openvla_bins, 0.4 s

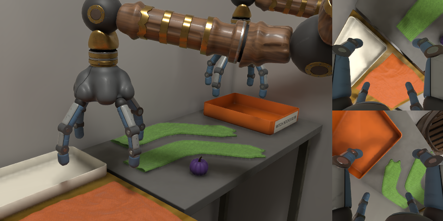R 217 -78 1175, -4 95 31, -67 20 -71, 179, tips 0 -100 179, 99 0 179, 0 99 179, -99 0 179. L -137 76 815, -4 95 31, 70 -19 68, 179, tips 0 99 179, 99 0 179, 0 -99 179, -99 0 179. Base. Camera 430, 4 -95 -31

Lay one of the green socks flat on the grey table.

124 136 122 127 134 130 202 128 134 128 116 128 128 128 116 128 140 128 128 142 117 157 128 158 137 202 128 122 128 117 128 128 128 139 128 139 128 128 128 128 128
